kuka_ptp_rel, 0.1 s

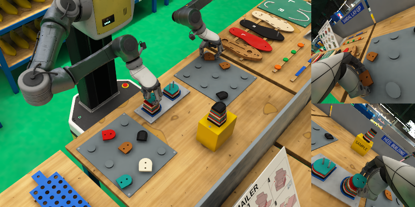R joints 56 66 -59 143 44 -90 86, 540 -196 889, 0 0 -100, 100 -1 0, 38, tips 14 24 134, 25 78 135, 7 78 135, -12 47 60. L joints 67 64 -83 142 46 -106 135, 515 241 823, 0 0 -100, -73 -68 0, 44, tips 13 -19 134, 26 -78 135, 7 -79 135, -11 -43 68. Torso joints 602. Base. Camera 1171 -839 1837, -46 49 -74, 73 68 0

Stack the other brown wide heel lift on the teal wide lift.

R: PTP_REL {A1 -0.03, A2 -0.04, A3 -0.03, A4 -0.11, A5 -0.06, A6 0.06, A7 -0.05}
R: GRIP(22.7)
L: GRIP(29.0)
L: SET_index({index_x -0.3, index_y 1.5, index_z -0.2})
L: SET_middle({middle_x -0.8, middle_y 1.2, middle_z 0.1})
L: SET_ring({ring_x 0.0, ring_y 0.0, ring_z -1.1})
